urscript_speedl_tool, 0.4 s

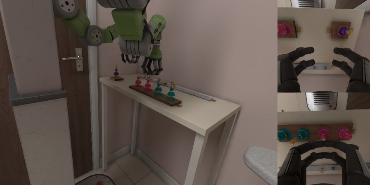R 80 162 772, 0 100 1, -65 -1 76, 0, tips 18 -4 127, 18 7 127, -18 5 130, -18 -5 130. L -52 134 989, 0 100 0, -64 0 77, 45, tips 18 30 131, 18 -31 131, -18 -31 131, -18 31 131. Base. Camera 257, 2 32 95, 100 -7 0

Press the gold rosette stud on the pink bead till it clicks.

speedl(in_tool([-0.004, 0.003, -0.034, 0.00, 0.00, 0.00]), a=5) # right
rq_move(255) # right
set_thumb([0.000, -0.015, 0.013]) # right
set_index([0.000, 0.022, 0.019]) # right
set_middle([0.000, 0.021, 0.021]) # right
set_ring([0.000, -0.021, 0.021]) # right
speedl(in_tool([-0.002, 0.000, 0.001, 0.00, 0.00, 0.00]), a=5) # left
rq_move(163) # left
set_thumb([0.000, 0.000, 0.000]) # left
set_index([0.000, 0.000, 0.000]) # left
set_middle([0.000, 0.000, 0.000]) # left
set_ring([0.000, 0.000, 0.000]) # left
set_base([0.000, 0.000, 0.000])
